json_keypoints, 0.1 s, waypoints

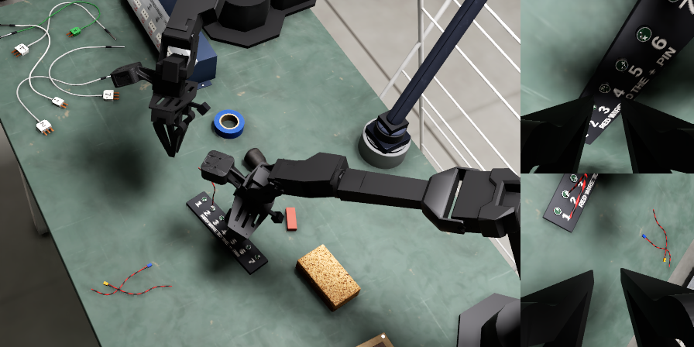R 433 -110 147, 28 38 -88, 67 58 46, 20. L 375 20 43, 20 -28 -94, 82 57 1, 20. Camera 817 582 1227, -37 -43 -82, -84 53 10
{"right": {"points": [400.3, -155.8, 253.2, 420.0, -121.2, 138.3, 446.6, -98.2, 156.6]}, "left": {"points": [351.2, 53.8, 155.6, 391.6, 31.8, 43.0, 359.2, 9.0, 42.8]}}

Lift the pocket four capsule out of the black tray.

{"right": {"points": [402.5, -155.9, 253.9, 422.2, -119.9, 139.5, 448.4, -97.8, 157.5]}, "left": {"points": [351.7, 53.1, 152.4, 392.4, 30.6, 40.0, 360.0, 7.8, 39.8]}}
